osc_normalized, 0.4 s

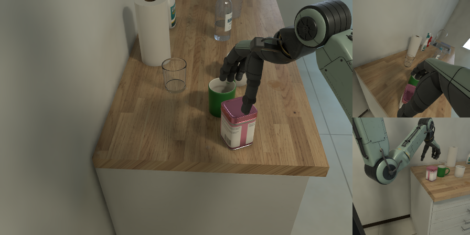R 453 322 1107, -8 29 -95, 94 33 2, 104, tips 19 -6 149, 27 118 150, 5 118 150, -16 119 145. Camera -190 380 1589, 74 10 -66, 9 -99 -5

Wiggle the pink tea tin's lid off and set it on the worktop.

[0.280, -0.306, -0.158, 0.104, 0.008, 0.128, -0.81, 0.000, 0.000, 0.000, 0.000, 0.000, 0.000, 0.000, 0.000, 0.000, 0.000, 0.000, 0.000]
